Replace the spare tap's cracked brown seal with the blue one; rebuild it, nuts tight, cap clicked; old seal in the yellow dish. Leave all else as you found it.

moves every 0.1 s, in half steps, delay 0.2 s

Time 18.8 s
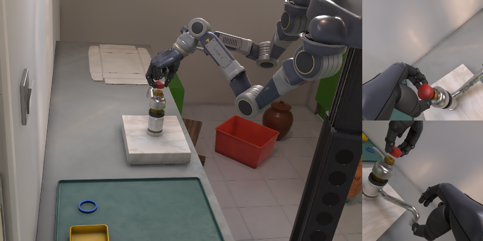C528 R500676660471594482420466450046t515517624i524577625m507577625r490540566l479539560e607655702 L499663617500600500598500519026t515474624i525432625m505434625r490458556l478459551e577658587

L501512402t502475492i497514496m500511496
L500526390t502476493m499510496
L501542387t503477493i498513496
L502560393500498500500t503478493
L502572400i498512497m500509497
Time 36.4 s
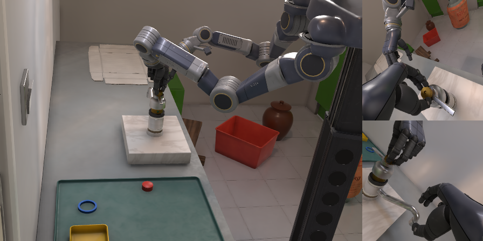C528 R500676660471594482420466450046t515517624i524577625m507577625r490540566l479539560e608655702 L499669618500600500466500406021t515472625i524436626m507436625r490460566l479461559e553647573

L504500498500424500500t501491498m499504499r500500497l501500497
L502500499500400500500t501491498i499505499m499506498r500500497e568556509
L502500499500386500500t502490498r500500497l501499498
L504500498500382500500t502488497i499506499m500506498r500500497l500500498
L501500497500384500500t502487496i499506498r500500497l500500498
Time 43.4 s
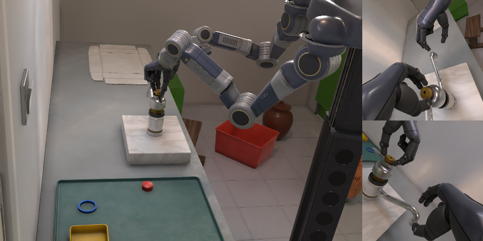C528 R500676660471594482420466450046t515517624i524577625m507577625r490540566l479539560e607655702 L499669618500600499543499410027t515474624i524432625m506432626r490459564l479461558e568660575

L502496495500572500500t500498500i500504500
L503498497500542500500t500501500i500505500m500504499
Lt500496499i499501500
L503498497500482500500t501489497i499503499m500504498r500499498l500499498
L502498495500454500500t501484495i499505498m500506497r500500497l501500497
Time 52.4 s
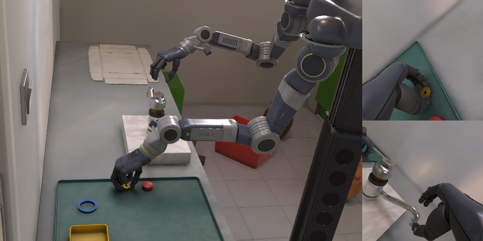C528 R500676660471594482420466450046t515517624i524577625m507577625r490540566l479539560e607655702 L481720543500600500598500521021t515471624i524435625m506436625r490457556l478458551e584673559

Li500497500m500496500r500501501l500501501
Lr500501502l500500503
L502482499r500502506l500501503
L502460499r500501504l501503504
L503434507r500503504l501502504
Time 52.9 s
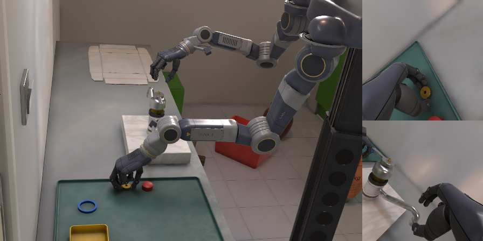C528 R500676660471594482420466450046t515517624i524577625m507577625r490540566l479539560e607655702 L482720543500600500598500521029t514475624i524431625m506431625r490458557l478459552e584673559

L506416519r500502503l500500502
L512408545r500501503l500500502
L519410572t501502500i500498500m500497500
L525414592t501506500i500494500m500494500l501500502
L525416598r500499501
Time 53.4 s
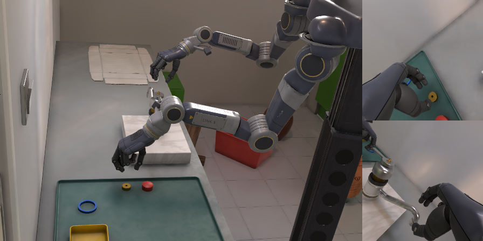C528 R500676660471594482420466450046t515517624i524577625m507577625r490540566l479539560e607655702 L483702548500600500598500521030t514476624i524431625m506431625r490461564l478461557e583672561

L525418598500500500500t500504500r500499501
L525418598r500499501e486476549
L525418598
L526420600
L527432602
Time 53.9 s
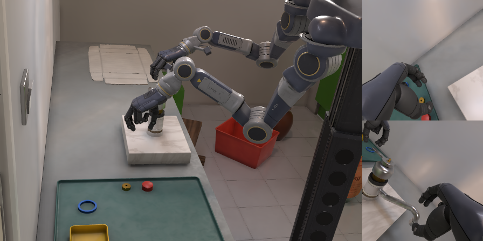C528 R500676660471594482420466450046t515517624i524577625m507577625r490540566l479539560e607655702 L489680574500600500598500521042t515482624i524425625m506425625r490460566l479461559e581668571

L529448607
L528472610
L526492606500502500500
L523504583
L516508556
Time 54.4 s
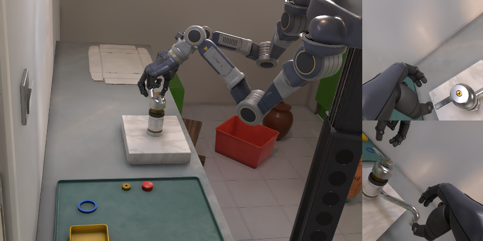C528 R500676660471594482420466450046t515517624i524577625m507577625r490540566l479539560e607655702 L496664604500600500598500521042t515482624i524425625m506425625r490460566l479461559e579660584

L509506527
hold
hold
hold
L502516499
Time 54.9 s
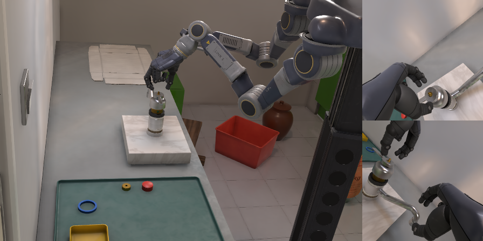C528 R500676660471594482420466450046t515517624i524577625m507577625r490540566l479539560e607655702 L499665618500600500598500520042t515482624i524425625m506425625r490460566l479461559e580658588

L502532499t500495500i500504500m500504500
L503536497t500489500i500511500m500511500
L503528497t500495500i499502500m500502500
L501516497i500502500m500502500
Lt500495499i499502499m500503499
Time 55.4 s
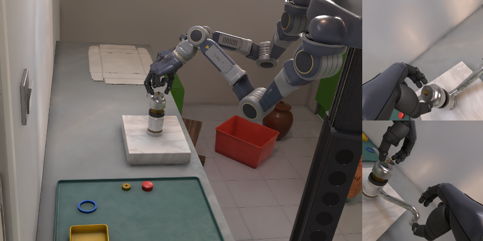C528 R500676660471594482420466450046t515517624i524577625m507577625r490540566l479539560e607655702 L499671618500600500598500520032t515477624i524430625m506430626r490460566l479461559e581660586

L501502497t501490498i499506499m500507498r500500498l500500498
Lt501489498i499506499r500500497
Lt501488497r500500497l501500497
Lt501487497i500506499m500506498r500500497
Lt501486497i499507499m500507498r500500497l501500498
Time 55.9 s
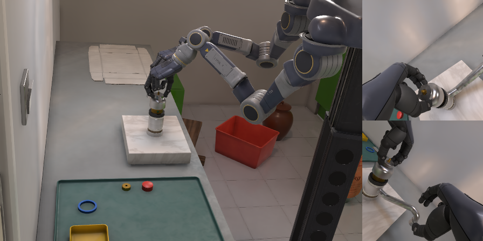C528 R500676660471594482420466450046t515517624i524577625m507577625r490540566l479539560e607655702 L499673618500600500598500520031t515477625i524431625m506431625r490460563l479461557e582661585

L501490497t501485497r500500497l500500498e500492511
L501478497
L503460497i499508498r500499497l500500498
L504452490
L509460470m500508497l500499498
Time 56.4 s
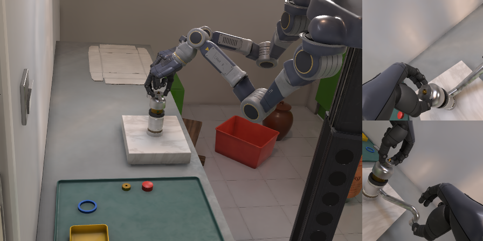C528 R500676660471594482420466450046t515517624i524577625m507577625r490540566l479539560e607655702 L499671618500600500598500520030t515476624i524431626m506431625r490460560l479461554e582660587

L517476446
L523494413t501485496i499507498r499499499
L528510389
L532538383r500499499l500499499
L532564389
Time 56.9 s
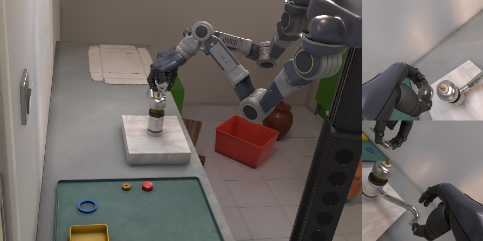C528 R500676661471594482420466450046t515517624i524577625m507577625r490540566l479539560e607655702 L502663607500600500598500520030t515476625i524431625m507431625r490459557l478460552e582661584

L528580395
L526588401499498498500r500499499
L527590402
L527588402
L527588402
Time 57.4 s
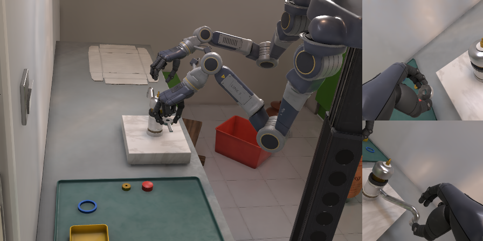C528 R500676660471594482420466450046t515517624i524577625m507577625r490540566l479539560e607655702 L510681577500600500598500521030t515476624i524431625m507431625r490458556l478459551e596675562

L525586408
L521576424
L515566446
L508568473
L504570490
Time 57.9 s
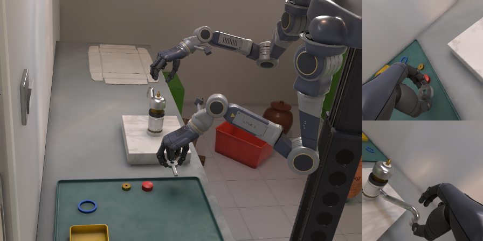C528 R500676660471594482420466450046t515517624i524577625m507577625r490540566l479539560e607655702 L516704553501600500598499521030t515476624i524431625m507431625r490457556l478459551e614677540

L503556497
L502536499501500502500t500489498i500505499m499506499
L502518499t500496500i500502500m500502500
Lt500501500i500499500m500499500
Lt500502500i500498500m500498500
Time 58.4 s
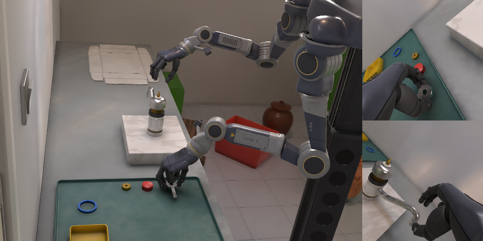C528 R500676660471594482420466450046t515517624i524577625m507577625r490540566l479539560e607655702 L517720549500600500598500521030t515476624i524431625m506431625r490457556l478459551e619676535

Lt500503500i500496500m500497500
Lt500504500i500496500m500496500
Li499496500m500496500r500500503l500500503
Lr500501503l500501503
Li500499500r500502507l501502506
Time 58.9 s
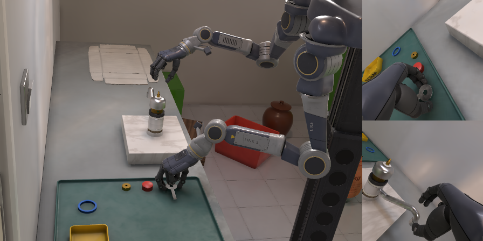C528 R500676660471594482420466450046t515517624i524577625m507577625r490540566l479539560e607655702 L517721549500600500598500521038t515480625i524427626m506427626r490457556l478459551e619676535

L502488499r500501504l500501503
L502470499l500500503
L501446502r500500502l500500502
L499424509
L495412530r500500502
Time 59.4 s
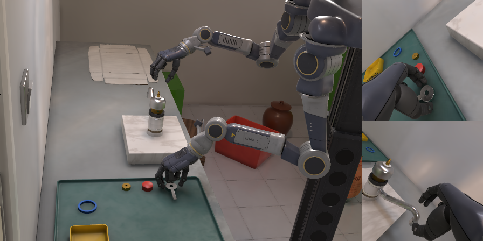C528 R500676660471594482420466450046t515517624i524577625m507577625r490540566l479539560e607655702 L517718549500600500598500521042t515482625i524425626m506425626r490459562l478460557e619676536

L487410557r500500502l501500501
L480412577t500507500i500492500m500492500
L477412587t500509500i500490500m500490500e428498588
L479412591t500508500l500501501
L479414591
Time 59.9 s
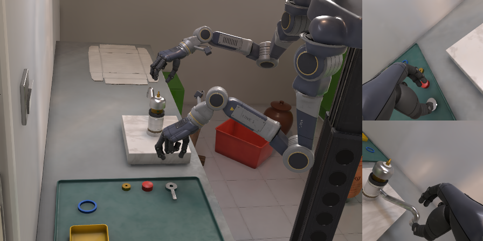C528 R500676660471594482420466450046t515517624i524577625m507577625r490540566l479539560e607655702 L514695561500600500598500521046t515484625i524423626m506423626r490459565l479460559e608677546

L478416589
L479418591
L477428596
L475444601
L473466604
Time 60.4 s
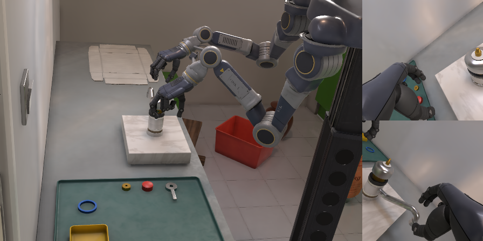C528 R500676660471594482420466450046t515517624i524577625m507577625r490540566l479539560e607655702 L507672586500600500598500521062t515492625i524415626m506415626r490459566l479461560e590671571

L475486601
L479500586
L486508560501502502500
L493508531
L500502511
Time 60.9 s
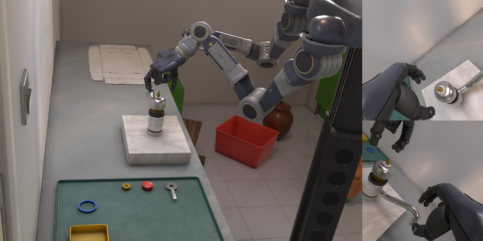C528 R500676661471594482420466450046t515517624i524577625m507577625r490540566l479539560e607655702 L500664613501600500598500521062t515492625i524415626m506415626r490459566l479461560e581659587

hold
hold
hold
L501516497
L501536497e512510493
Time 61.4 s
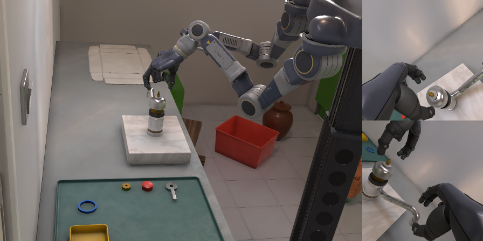C528 R500676660471594482420466450046t515517624i524577625m507577625r490540566l479539560e607655702 L499665618500600500598500520062t515492625i524415626m506415626r490459566l479461560e580658588

L502554495
L503560497t500496500i500504500m500505500
L503552497t500489500i500511500m500511500
L501534497t500495500i500502500m500503499l500500499
L501516497t501492499i499502500m500503499r500500498l500500498
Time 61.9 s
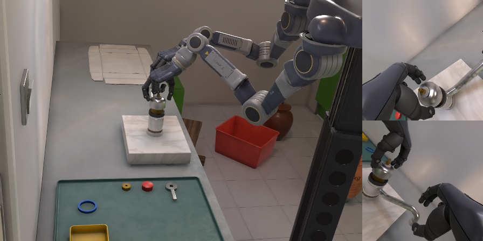C528 R500676660471594482420466450046t515517624i524577625m507577625r490540566l479539560e607655702 L499678618500600500598500520053t515488625i524420626m506420626r490459566l479461560e584662584

Lt501491499i499503500r500500497l501500497
Lt501489499i499506499m500506499
Lt501488499i500508499m500507499r500500497l501499497
Lt501487498m500508498
Lt501485498i499508499r500500497l500499498
L504498498t501484498m500508499l500499498
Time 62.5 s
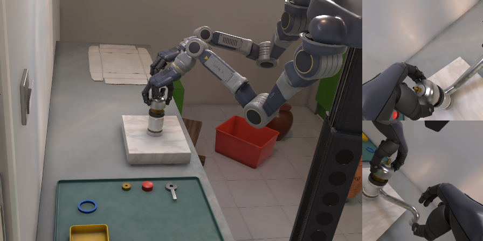C528 R500676660471594482420466450046t515517624i524577625m507577625r490540566l479539560e607655702 L499680618500600500598500520051t515486624i524420625m506421625r491459561l479460555e585663583

L504482498t501483498i499509499r499499498
L502460499t501482497m500509498r499499498l500499498
L501434497t501481497i499510499m500510498
L502422495t501480497i499511499r500499498l500499498
L501432482
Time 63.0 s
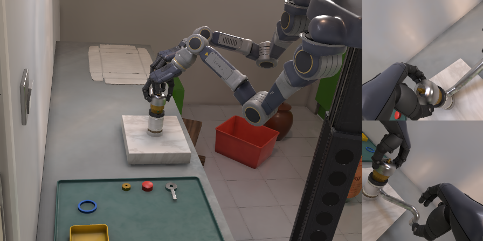C528 R500676660471594482420466450046t515517624i524577625m507577625r490540566l479539560e607655702 L499675618500600500598500520050t515486624i524420625m506421625r490459558l479459553e584662585

L498450464
L497474434
L494492407t502479497r500499499
L494514390e504528464
L495532383e510532457
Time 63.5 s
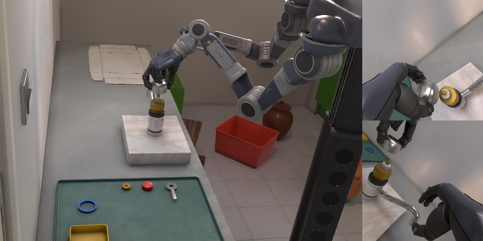C528 R500676661471594482420466450046t515517624i524577625m507577625r490540566l479539560e607655702 L498662607500600500598500520050t515486624i524420625m506421625r490458557l478458551e579659587

L495552388
L495564394500498500500
L494570396
L494572396
L494572396
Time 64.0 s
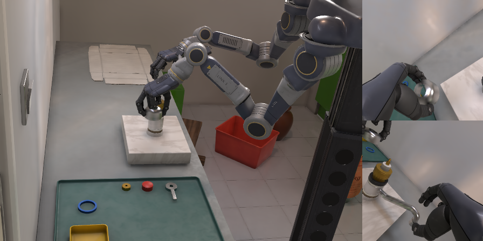C528 R500676660471594482420466450046t515517624i524577625m507577625r490540566l479539560e607655702 L496674578500600500598500521050t515486625i524420625m506421625r490457556l478458551e583668574

L494570396
L495570398
L495570398
L496568402
L497562413
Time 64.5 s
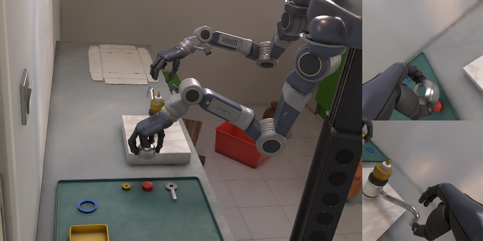C528 R500676660471594482420466450046t515517624i524577625m507577625r490540566l479539560e607655702 L494694550500600500598500521050t515486625i524420625m506421625r490457556l478458551e590674560

L498554436
L499550460
L501554480
L503558492
L503548497
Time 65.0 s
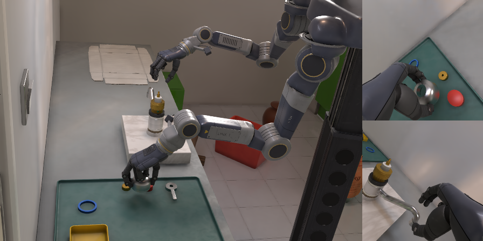C528 R500676660471594482420466450046t515517624i524577625m507577625r490540566l479539560e607655702 L493712532500600500598500521050t515486625i524420625m506421625r490457556l478458551e593676555

L502532499t501484498i499508499m500507499
L502514499t500495500i500503500m500503500
L502504499t500501500i500499500m500499500
Lt500502500i500498500m500498500
Lt500503500i500496500m500497500
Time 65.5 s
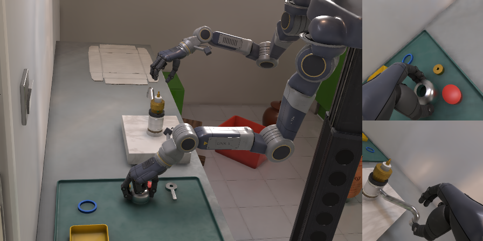C528 R500676660471594482420466450046t515517624i524577625m507577625r490540566l479539560e607655702 L493719532500600500598500521052t515487625i524420626m506420626r490457556l478458551e594676554

Lt500504500i500496500m500496500
L500498500m500496500r500502503l500501501
L500494500r500503504l501502505
L502478499r500502506l500501504
L503460501l500501502e489496511
